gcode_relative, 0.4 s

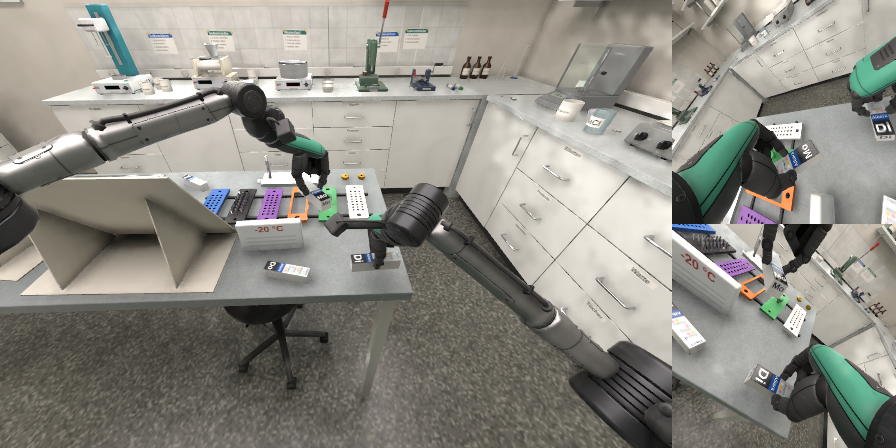R 469 -59 957, 0 -1 -100, 99 11 0, 10, tips 15 29 124, 16 64 125, 6 44 67, -9 40 60, -20 40 54. L 590 82 1046, -1 -1 -100, -64 77 0, 11, tips 16 -29 124, 16 -65 125, 6 -45 62, -10 -43 56, -22 -42 51. Base. Head 3 36. Camera 126 5 1342, 75 4 -66, 5 -100 0

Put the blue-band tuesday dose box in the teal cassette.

T1 G91 G1 X-0.6 Y0.4 Z57.8 A0.1 B0.1 C15.1 S0.0
T1 M100 (middle) 0.1 0.1 -3.3
T1 M100 (ring) 0.0 1.0 -1.9
T1 M100 (little) -0.7 0.9 -2.4
T2 G91 G1 X0.0 Y0.0 Z0.0 A0.0 B0.0 C0.0 S0.0
